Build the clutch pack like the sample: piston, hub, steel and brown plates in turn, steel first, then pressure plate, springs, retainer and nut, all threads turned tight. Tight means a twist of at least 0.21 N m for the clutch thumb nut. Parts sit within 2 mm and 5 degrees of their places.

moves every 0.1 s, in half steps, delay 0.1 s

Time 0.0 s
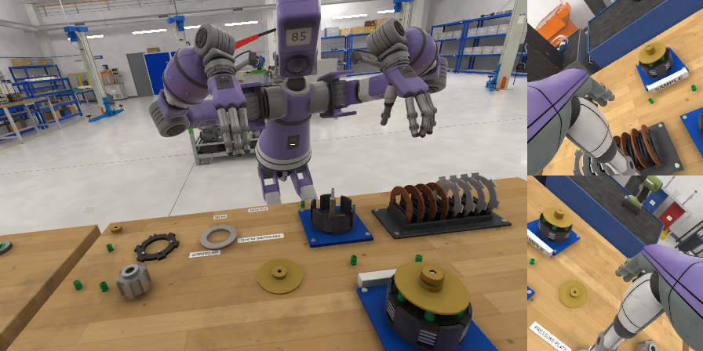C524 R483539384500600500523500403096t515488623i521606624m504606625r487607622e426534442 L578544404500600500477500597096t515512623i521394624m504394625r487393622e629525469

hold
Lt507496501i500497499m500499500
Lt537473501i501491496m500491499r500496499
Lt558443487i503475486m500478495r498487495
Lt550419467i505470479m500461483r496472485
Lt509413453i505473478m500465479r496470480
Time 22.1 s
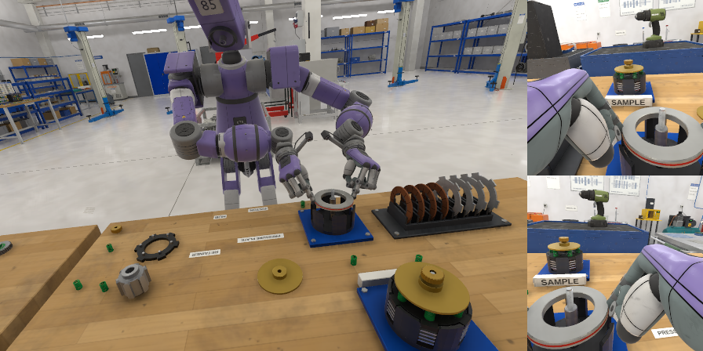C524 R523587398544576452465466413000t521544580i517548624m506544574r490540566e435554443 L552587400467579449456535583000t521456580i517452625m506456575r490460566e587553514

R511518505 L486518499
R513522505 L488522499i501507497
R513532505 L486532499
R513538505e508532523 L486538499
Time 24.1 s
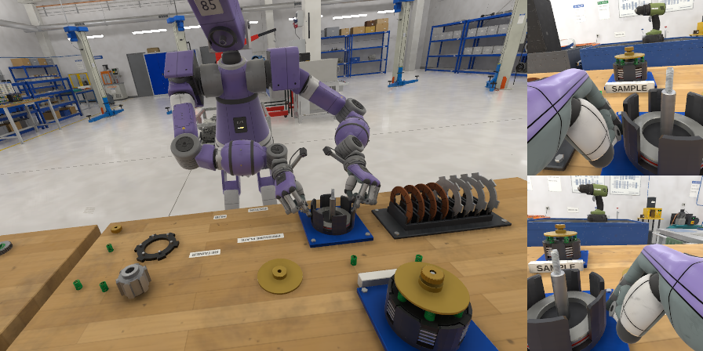C524 R520596398547575453466466412000t521544580i518542622m506544574r490540566e430563448 L554596400466578448457536583000t521456580i518457623m506456575r490460566e585555516

R472422487504502504500i499505502e475464471 L514422499504504498500i499498501
R447438471509502505500i499506503e455464473 L530422495512512497500
R424466462511502509500e437472478 L548434497522518496500i500498501
R417484457511504509500i500502501e432476485 L558446498522518496500i499497501
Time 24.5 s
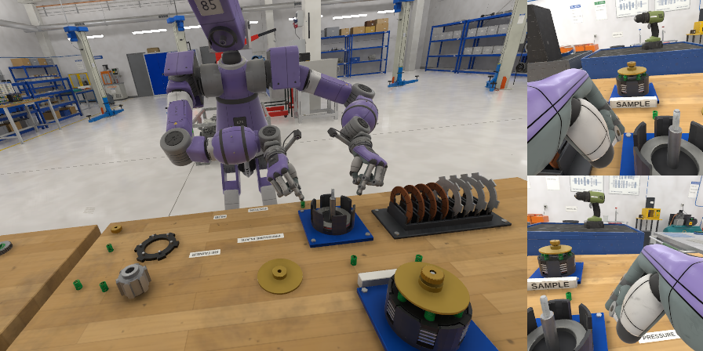C524 R511583395544578455466469411000t521544580i517547624m506544574r490540566e422556443 L559582400464581454462532587000t521456580i518455624m506456575r490460566e594534512

R423496460511504509500e441482490 L558462500522516498500
R423502460513504509500e441482494 L558470500522518498500
R417502457513502511500e437478497 L558470498524522497500
R404504450515504510500e432472499 L560470498526524497500i500499500
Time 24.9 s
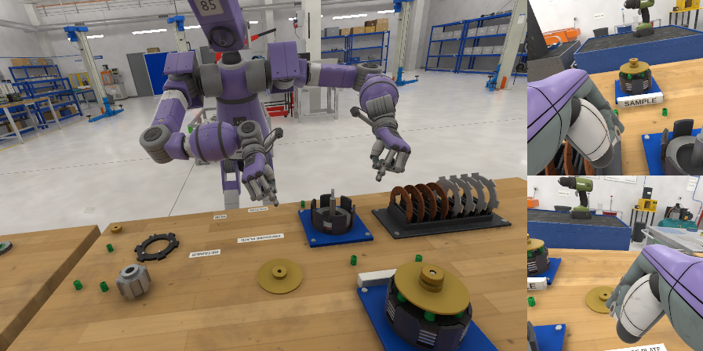C524 R495582387538584461465474410000t521544580i518547624m506544574r490540566e409552442 L571574401462588471473519594000t521456580i517453624m506456575r490460566e595525510

R400504448515504510500e434472501 L556470498526524497500
R402502448515504510500e440470502 L550474499522522496500
R402504450515504512500e446472504 L540482498516518496500i500498501
R402502448515504512500e450470505 L528488499512512497500i500498501
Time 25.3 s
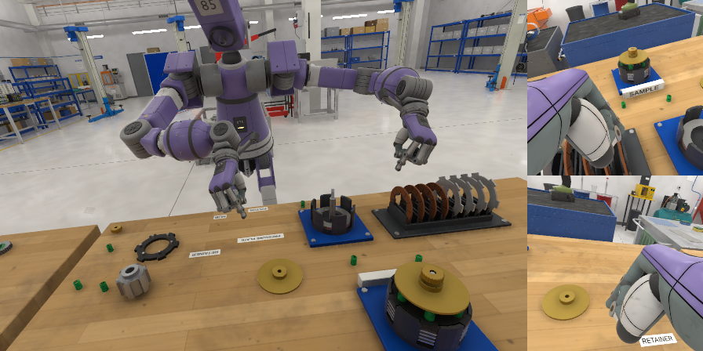C524 R474583377530590470465481408000t521544580i518547624m506544574r490540566e396546443 L583569401462592492489504599000t521456580i518454624m506456575r490460566e593529502

R404506450515504510500e456472505
R402504448515504510500
R402504450513504511500
R402502450513504513500
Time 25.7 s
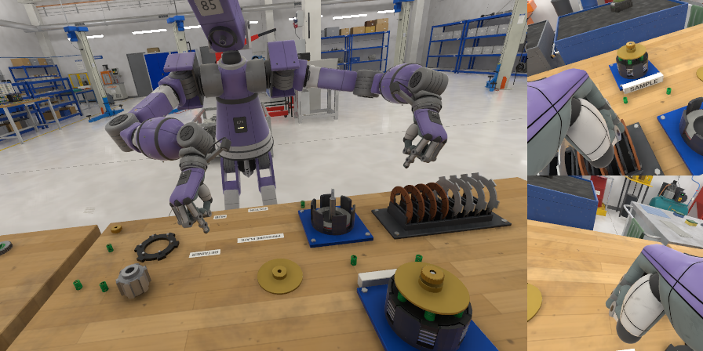C524 R454584367523595480463489408000t521544580i518547624m506544574r490540566e388541444 L585568401463593497493500600000t521456580i518453624m506456575r490460566e593530500

R402504450515504512500 L502500500
R404504450515504510500e490472497
R411504453513504511500
R419502458511502509500
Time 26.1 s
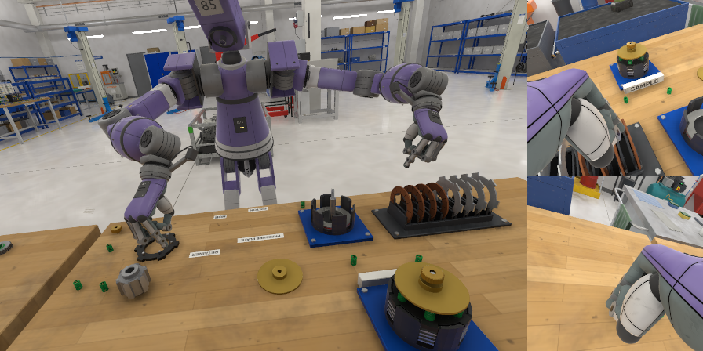C524 R433585358515598489462496408000t521544580i518547624m506544574r490540566e386536444 L585567401463593497493500600000t521456580i518453624m506456575r490460566e593530500

R436502467509502507500
R455502477507502505500
hold
R494500497
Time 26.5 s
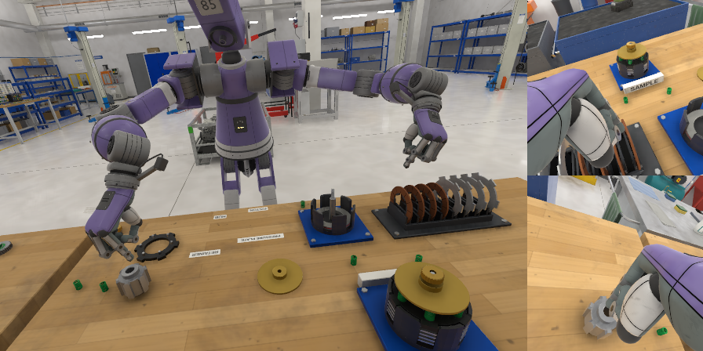C524 R421585352510599496461500408000t521544580i518547624m506544574r490540566e387534443 L585568401463593497493500600000t521456580i518453624m506456575r490460566e593530500

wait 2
Lt500500501i499498501
Lt500499510i498486503
Lt497512533i497466504
Lt495539542i497454501
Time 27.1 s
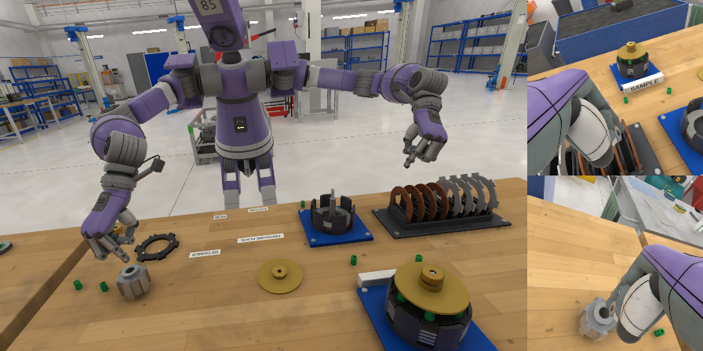C524 R421585352510599495460500408000t521544580i518547624m506544574r490540566e387534443 L585568401463593497493500600000t521456587i517447626m506456575r490460566e593530500

Lt495551531i499456497
Lt497542511i500472495
Lt499523499i501484496
Lt499509498
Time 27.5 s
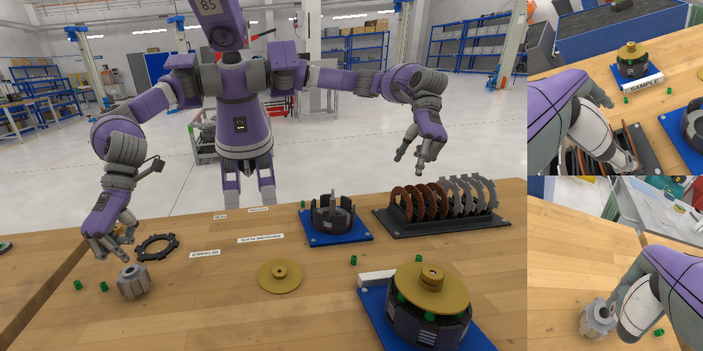C524 R421585352510599495460500408000t521544580i518547624m506544574r490540566e387534443 L585568401463593497493500600062t515506625i515401626m506456575r490460566e593530500

hold
hold
Rt500501502i499503501
Rt499499516i498516504
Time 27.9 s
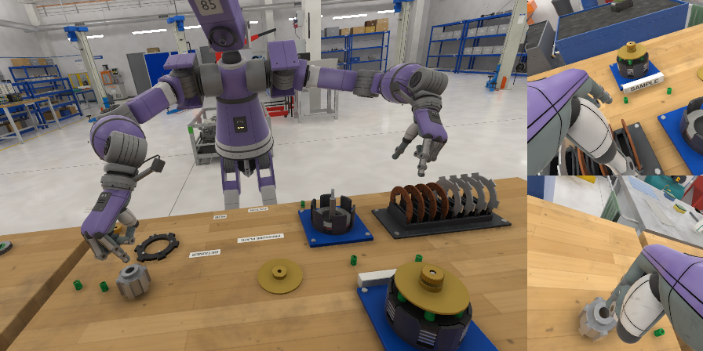C524 R421585352510599495460500408000t521544581i517548625m506544574r490540566e387534443 L585568401463593497493500600071t515512623i515396624m506456575r490460566e593530500

Rt497484537i497536504
Rt495455540i498548499
Rt496450526i500542496
Rt497460507
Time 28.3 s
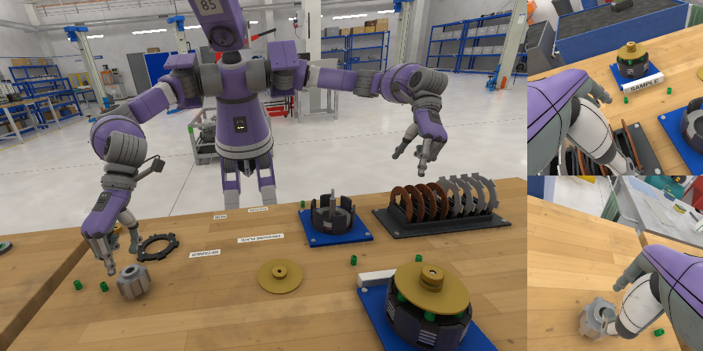C524 R421585352510599495460500408047t516507625i515593627m506544574r490540566e387534443 L585568401463593497493500600071t515512623i515396624m506456575r490460566e593530500

hold
Rt499492498
Rt500497499
hold
hold
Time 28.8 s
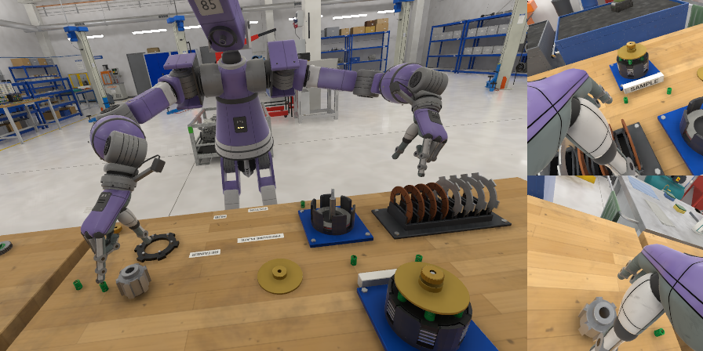C524 R421585352510599495460500408071t515488623i516604624m506544574r490540566e387534443 L585568401463593497493500600071t515512623i515396624m506456575r490460566e593530500

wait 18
Rt500510502i500496501
Rt500515502i500491501
Rt500514501i500488500
Rt500505500
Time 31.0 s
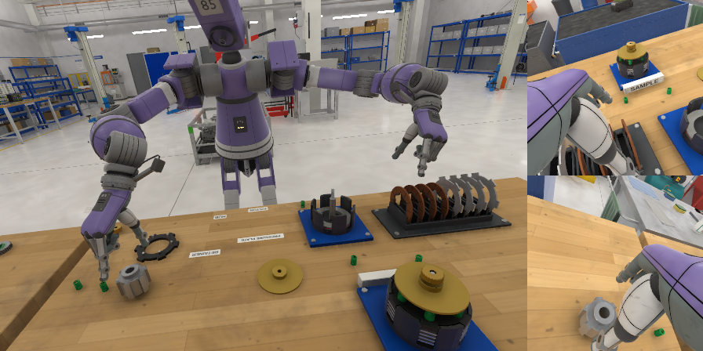C524 R421585352510599495460500408052t515501625i516593627m506544574r490540566e387534443 L585568401463593497493500600071t515512623i515396624m506456575r490460566e593530500

Rt500503500
Rt500506500i500501500
R500504500t499502500i499499500
R502516500
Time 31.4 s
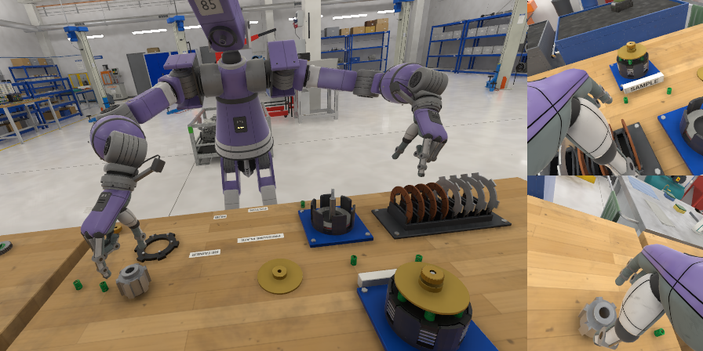C524 R421586352510599495460500408046t515506625i515590626m506544574r490540566e387534443 L585568401463593497493500600071t515512623i515396624m506456575r490460566e593530500

R502530500t500498500
R502540500
R500540500
R500538500
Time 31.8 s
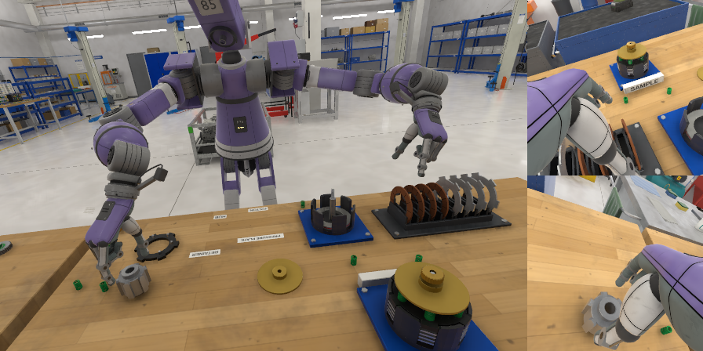C524 R421593352510599496460500408047t515504625i515589625m506544574r490540566e389538443 L585568401463593497493500600071t515512623i515396624m506456575r490460566e593530500

R500532500
R500520500
R500506500
R500500500
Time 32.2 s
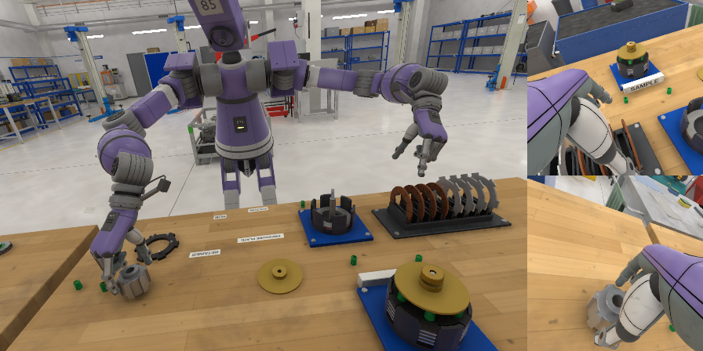C524 R421597352510599495460500408047t515504625i515589625m506544574r490540566e390539443 L585568401463593497493500600071t515512623i515396624m506456575r490460566e593530500

Rt500503500i501496500
Rt500509500i501490500
Rt500511500i500487500
Rt500510500i500488500
Rt500510500i500490500
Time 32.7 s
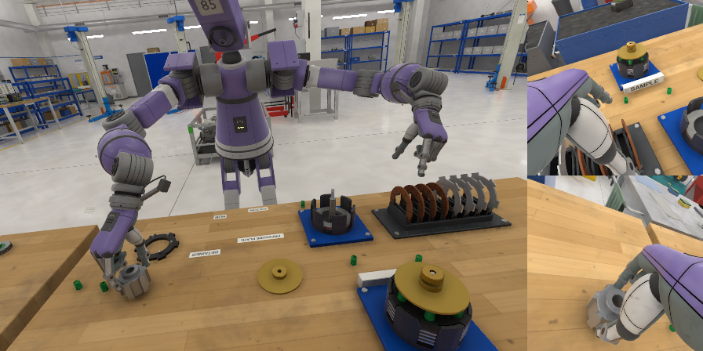C524 R421597352510599495460500408031t515515625i515578625m506544574r490540566e390540443 L585568401463593497493500600071t515512623i515396624m506456575r490460566e593530500

Rt500504500i500501500
Rt500503499i500494499m500500499r500500499
Rt501511498i502485497m500500497r500500497
Rt501519496i502476495
Ri502478495m500500497r500500497
Rt501521496i502476495m500500497r500500497
Rm500500497r500500497
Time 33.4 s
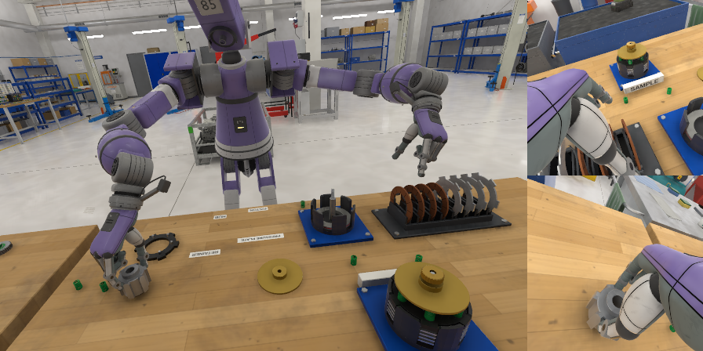C524 R421597352510599495460500408029t515516624i515576625m506544571r490540563e390540443 L585568401463593497493500600071t515512623i515396624m506456575r490460566e593530500

Rm500500497r500500497
Rm500500497r500500497
hold
Rm500500497r500501498
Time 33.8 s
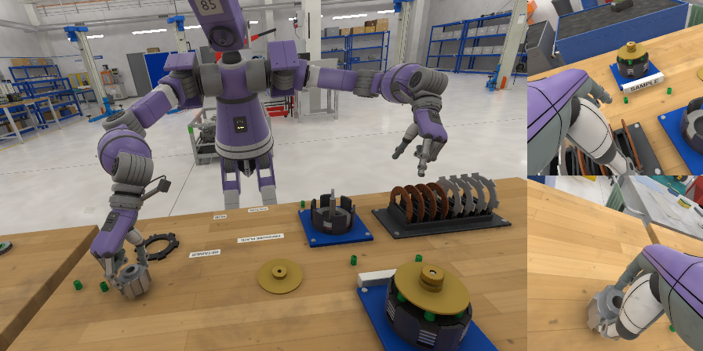C524 R421597352510599495460500408029t515516624i514576625m506544567r490540559e390540443 L585568401463593497493500600071t515512623i515396624m506456575r490460566e593530500

hold
Rm500500497r500501498
R502490502 Lt500491501i499505501
R506468503500498502500e492480497 Lt500485501i499510501
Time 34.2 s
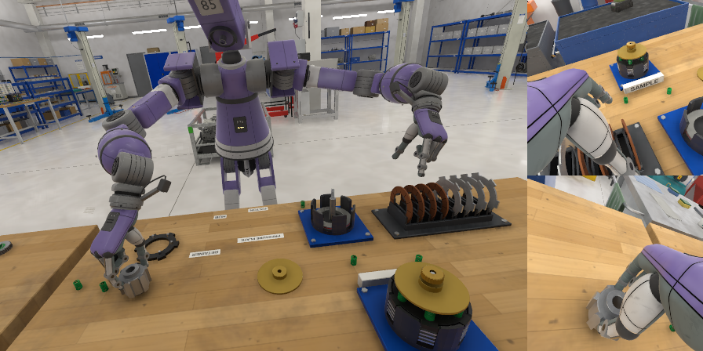C524 R421597352510599495460500408029t515516624i514576625m506544564r490541557e390539443 L585568401463593497493500600070t515512623i515397624m506456575r490460566e593530500

R525446509500492500500m500501499r499502499 Lt500485501i500512501
R554432520500480500500 Lt500488500
R582436534500470500500 Lt500487500i500508499
R597450538500464500500 Lt500487500i500509499
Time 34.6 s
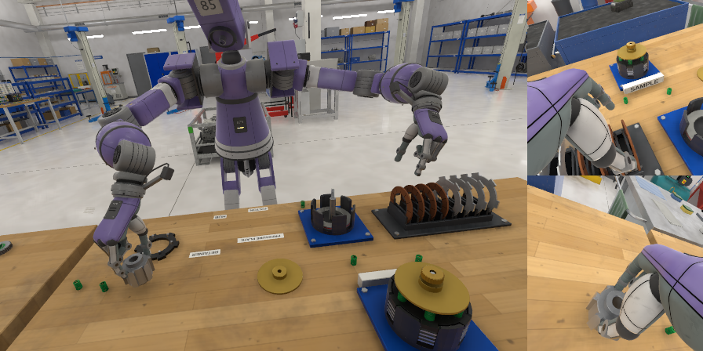C524 R428588355510599497469500405029t515516624i514575625m506545562r489543555e388535443 L585567401463593497493500600046t515494624i515410626m506456575r490460566e593530500

R605462541500460500500e511488491 Lt500488500i500510500
R607470543500460500500e519490488 Lt500490500i500511500
R605470543500460500500e525490487 Lt500492500i500512500
R603472541502460500500e529492487 Lt500492500i500512500
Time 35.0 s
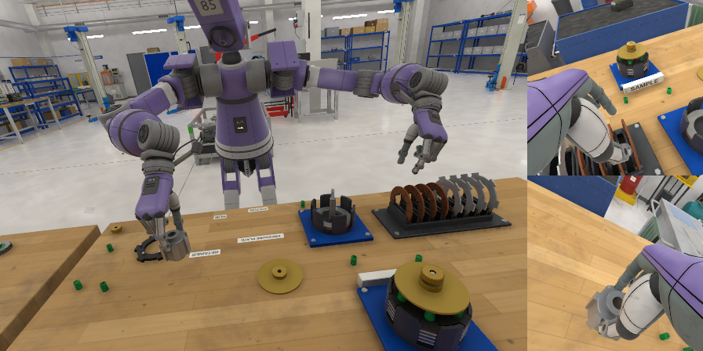C524 R449581363510600499496499400029t515516624i514575625m506545562r489543555e391534440 L585568401463593497493500600025t515479624i515423626m506456575r490460566e593530500

R605470541502460498500e535490484 Lt500491500i500513500
R605472543502460500500e540492484 Lt500497499i500506499
R603470543500462500500e544490483 Lt501484496i502516495m500500498r500500498
R601472542500462500500e549490485 Lt500498500i500503500m500500499r500500499
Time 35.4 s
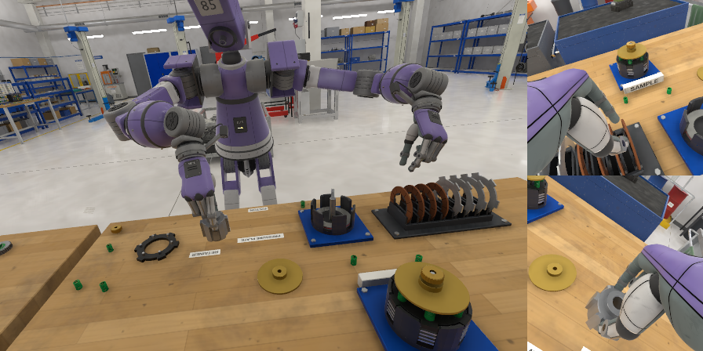C524 R471576371509600503524500403029t515516624i514575625m506545562r489543555e399532437 L585568401463593497493500600010t515471624i515436625m506456574r490460566e593530500

R605470541500460498500e555488484 Lt500499501m500500501
R605470541500460498500e559486486 Lt500500501i500499501m500500501
R603474541500462500500e563488487 Lt502480493i503519492m500500498r500500498
R603472541500462500500e569486491 Lt500500501i500499500m500501500r500500501
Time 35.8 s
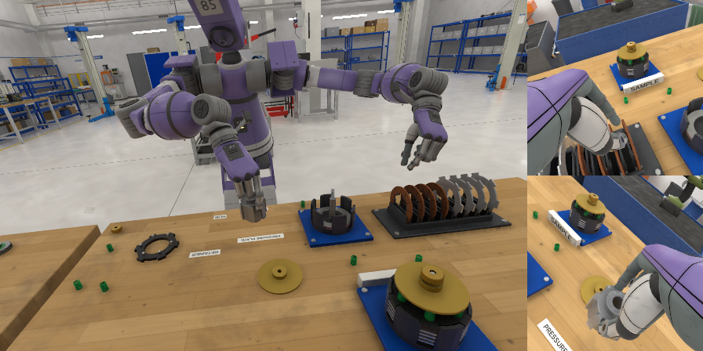C524 R493572380509599505550500413029t515516624i514575625m506545562r489543555e412530434 L585568401463593497493500600002t515466624i516441625m506456574r490460565e593530500

R601472542500462500500e572486494 Lm500500501
R605470543500460500500e580484498 Lt500508502
R603472543500462500500e583484501
R603472543500462498500e587480507 Lt500501500
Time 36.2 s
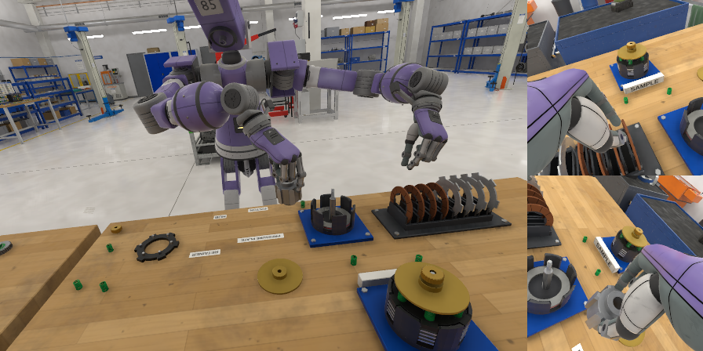C524 R514567388506600507572501430029t515516624i514575625m506545562r489543555e428527433 L585568401463593497493500600004t515467625i516440625m506456575r490460566e593530500

R599476542500462498500e586470511
R590482537500466500500e582460515
R571496529500474500500e568468515
R546512519500482500500e546482513
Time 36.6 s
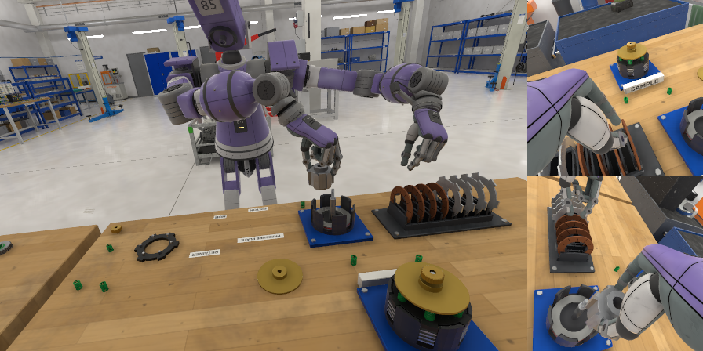C524 R533564396504599509587501451029t515516624i514575625m506545562r489543555e445521436 L585568401463593497493500600004t515467625i516439625m506456575r490460566e593530500

R521520508t500522496e521496510
R506512503e506500503
R500500500500500498500e498498500
Re496498498
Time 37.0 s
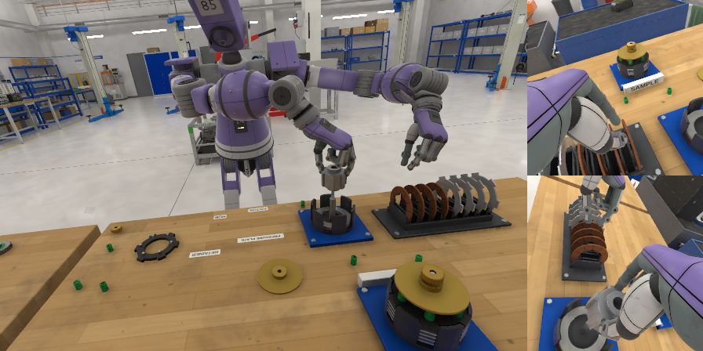C524 R538567397504599510590501456029t514516624i514575625m506545562r489543555e448521436 L585568401463593497493500600004t515467625i516439625m506456575r490460566e593530500

hold
hold
hold
hold
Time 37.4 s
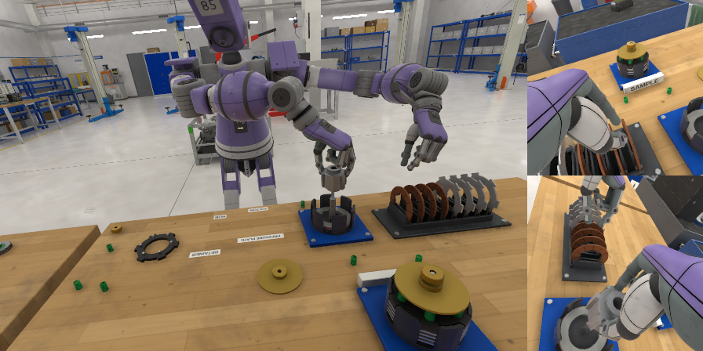C524 R538567397505599510590500456029t514516625i514575625m506545562r489543555e448521436 L585568401463593497493500600004t515467625i516439625m506456575r490460566e593530500

R498494500 L498498502
hold
hold
hold
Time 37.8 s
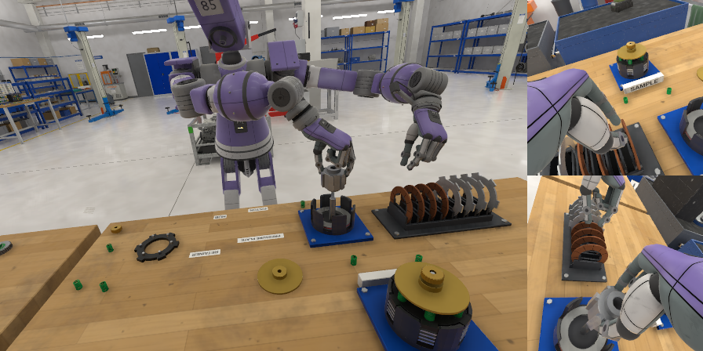C524 R538567397505599510590500456029t514516625i514575625m506545562r489543555e447521436 L585567401463593497493500600004t515467625i516439625m506456575r490460566e593530500

R501500506496500502500
R501506508494500503500
R501518508494500503500
R498528502
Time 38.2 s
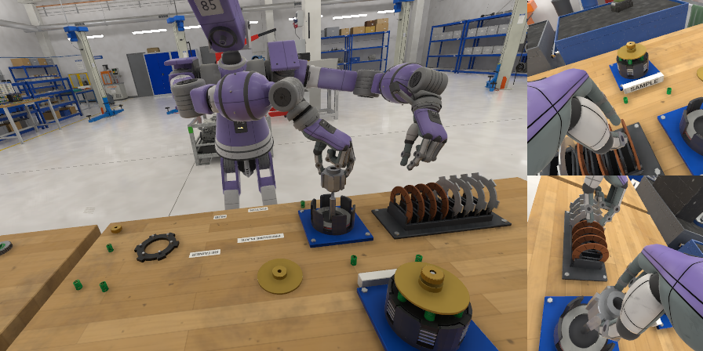C524 R538568398503600507590500456029t514516624i514575625m506545562r489543555e447521436 L585568401463593497493500600004t515467625i516439625m506456575r490460566e593530500

R498526500t503522496
R498518500
R500510500
R500514502
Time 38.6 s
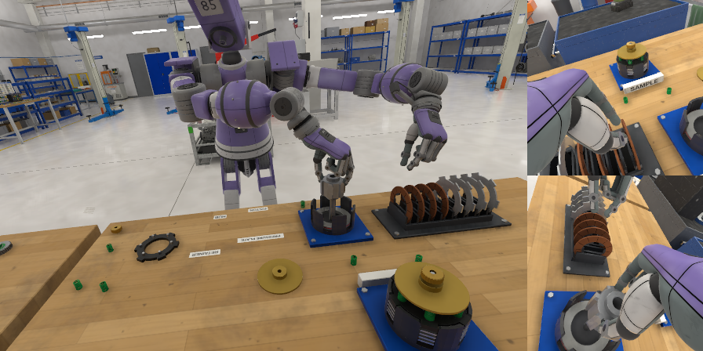C524 R538574398503600506590500456030t515515625i514575625m506545562r489543555e447524437 L585568401463593497493500600004t515467625i516439625m506456575r490460566e593530500

R500524500
R500536500
R500542500
R500542502e505520506
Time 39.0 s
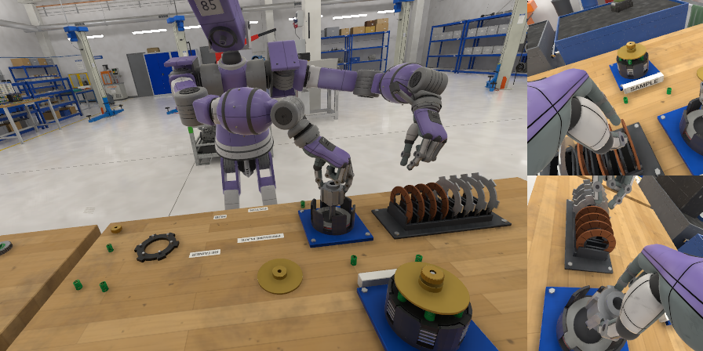C524 R538581398503600507590500456030t515515625i514575625m506545562r489543555e448529437 L585568401463593497493500600004t515467625i516439625m506456575r490460566e593530500

R500538502e505516506
R500530500e505514506
R500520500e504510504
R500514500e502508504
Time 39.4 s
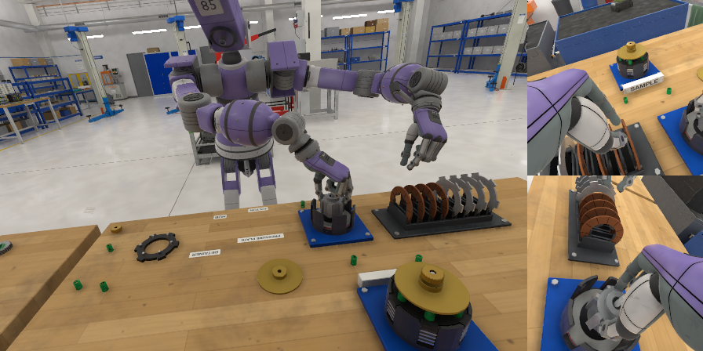C524 R538589398503600506590500456030t515515625i514575625m506545562r489543555e449532439 L585568401463593497493500600004t515467625i516439625m506456575r490460566e593530500

R500508502t499523495i503478495e500504502
hold
hold
hold
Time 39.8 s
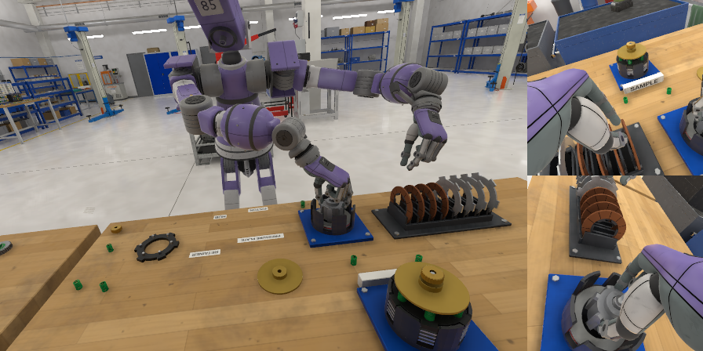C524 R538591398503600507590500456030t514516625i515575626m506545562r489543555e449533439 L585568401463593497493500600004t515467625i516439625m506456575r490460566e593530500

R500500502t501511498i502489498 L504498502502492500500
R500496502t501500500i500499500 L508498503502484500500
R500476502t500499500i499501500 L513498505502476498500
R500452502t500499500i499502500 L517498504504470498500
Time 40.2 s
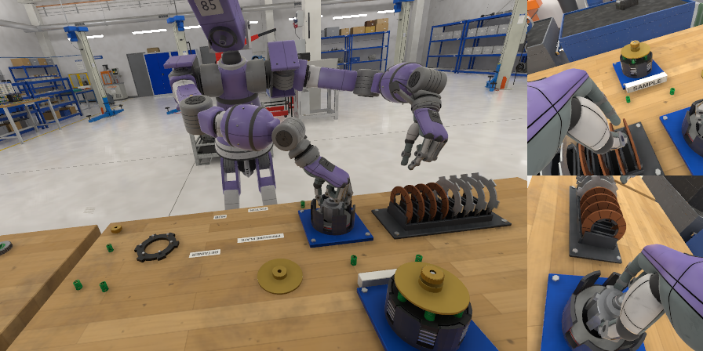C524 R538591398503600507590500456032t515514624i515576626m506545562r489543555e449532439 L586567401463593496485499599004t515467625i516439625m506456575r490460566e594529502

R500426500t500498500i500502500 L519498504504464498500
R494416499500504500500t501504500i501496500m500499512r501497511e484450486 L519498504504464496500
R476420497502514496500t501510500i501489500 L519498504504464496500
R457434494505526493500t500513500i500487500 L521496504504462498500
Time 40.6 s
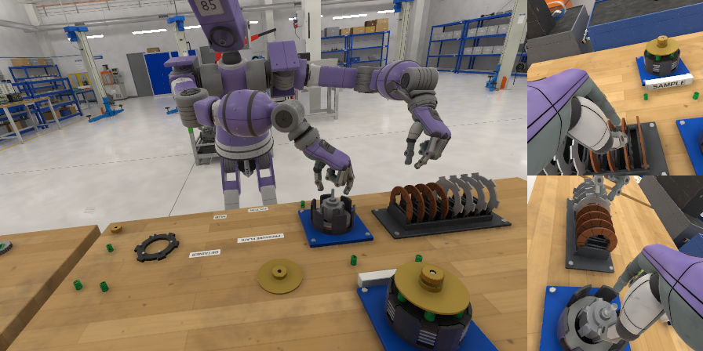C524 R537575398504600506589499454029t515515625i515575626m506543569r490541561e444523436 L590567402467594489462497592004t515467625i516439625m506456575r490460566e594526505

R445462494507532493500t500512500i500494500m500500503 L519498504506462497500
R441476494507534491500t500502499i500496499 L516498502506464497500
R439490494507534491500t500508498i501489497m500500499r500500498 L518498502506464497500
R441494494507534491500t500502500i500498500m500501500r499500500e433490493 L518498502504462496500
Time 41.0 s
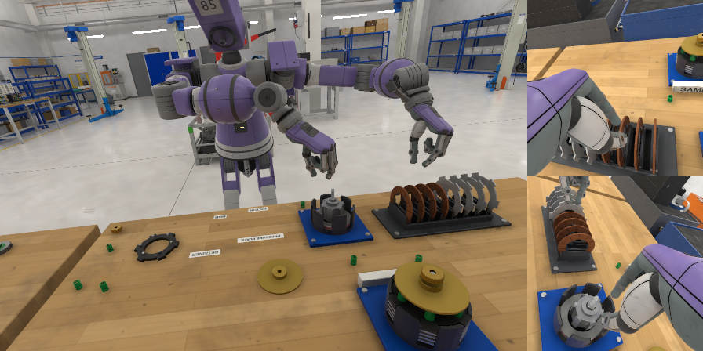C524 R526568397512599509576497435013t515526624i515565625m506543574r490540566e429520432 L594567402472595485439495579004t515467625i516439625m506456575r490460566e594526504

R443496494507534491500t500506499i500495499m500500499r500500499 L519498504504462496500
R443498494507536491500t501512497i502490497m500500497r500500497 L519498504504462496500
R443502494507536491500t500499500i500501500m500500501r500500501 L517498504506464497500
R443500494507536491500t500496502i499507502 L516498502506464497500
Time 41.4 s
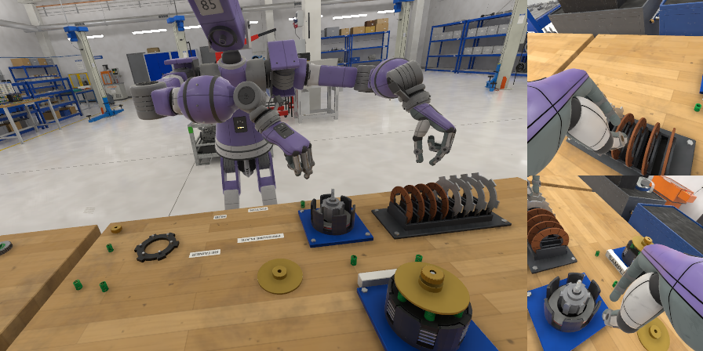C524 R515567396520598509557496418000t516536622i517555623m506544572r490540564e416520432 L598567403479596481420495560004t515467625i516439625m506456575r490460566e594527502

R441500494507534491500m500500502r500500502 L518498502506464497500
R441500496507534491500e448502505 L518500502504464496500
R443500496505534491500t500499500 L518498502504464496500
R443500496505534491500 L518500502506464497500
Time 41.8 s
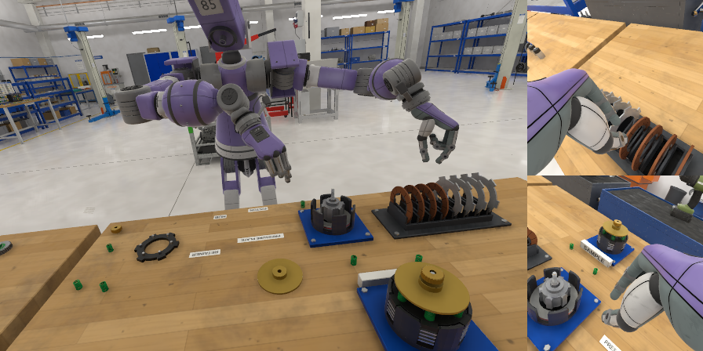C524 R503567395529595507535496406009t515530625i515563626m506544574r490540566e405521434 L602566403486597479407495537004t515467625i516439625m506456575r490460566e592530497

R447500496507532493500 L518498502506464497500
R449502495507530493500 L516504502506462495500e488506467
R459500496505524493500 L518506502506462495500
R472500497504518496500 L518508502504464496500
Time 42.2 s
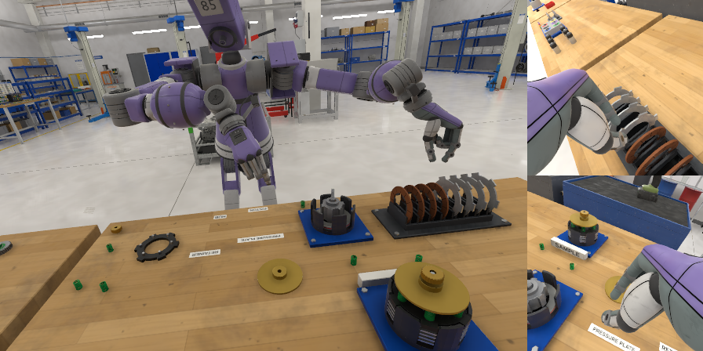C524 R493567395536593504513499401009t515529624i515564626m506544574r490540566e397523436 L606567404494598480401496511004t515467625i516439625m506456575r490460566e590532490

R486500497 L518516502504466498500
R496500498 L516526502504470498500
R500500500500500500500 L512536501504478498500
L506540499502486498500
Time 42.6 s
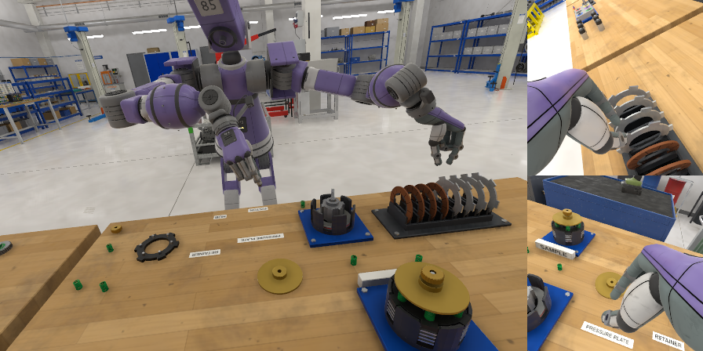C524 R490567394537593503507500400009t515529624i515564626m506544574r490540566e396524437 L610570404500598482401498488004t515467625i516439625m506456575r490460566e587535484

L502526500
hold
hold
hold
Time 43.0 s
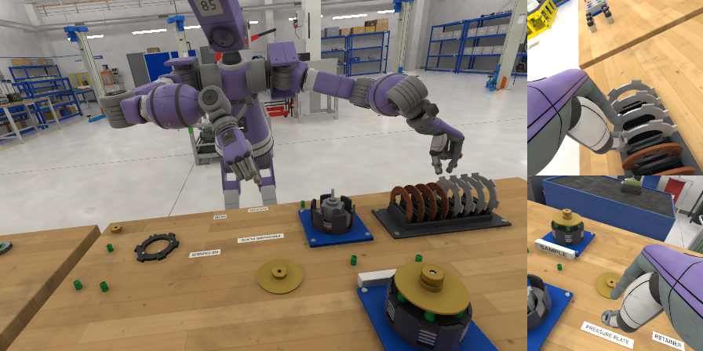C524 R490567394537593502507500400009t515529624i515564626m506544574r490540566e396524437 L611575404501598482401499484004t515467625i516439625m506456575r490460566e586536484

hold
hold
R500502500 L500502500
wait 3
L502514498
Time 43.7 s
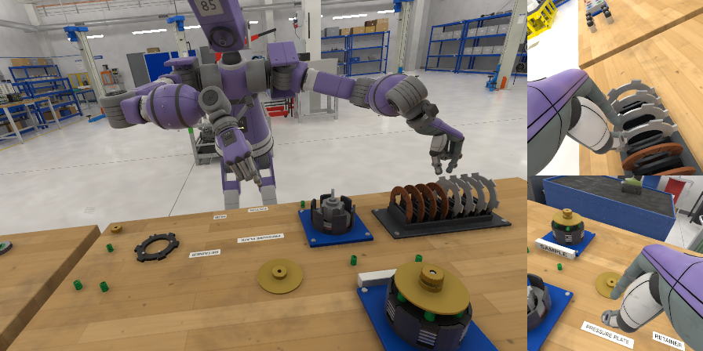C524 R490567394537593502507500400009t515529624i515564626m506544574r490540566e396524437 L611575404501598482401499484004t515467625i516439625m506456575r490460566e586536484

L502528498
L500536500
L500532500
L500520500
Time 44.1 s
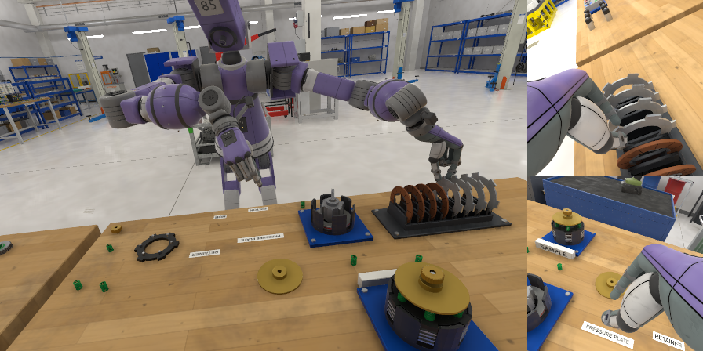C524 R490567394537593502507500400009t515529624i515564626m506544574r490540566e396524437 L611581404501598483401499484004t515467625i516439625m506456575r490460566e585538484

hold
L500500500
Lt500496500i500501501
Lt500494500i500503501
Lt500494500i500505500
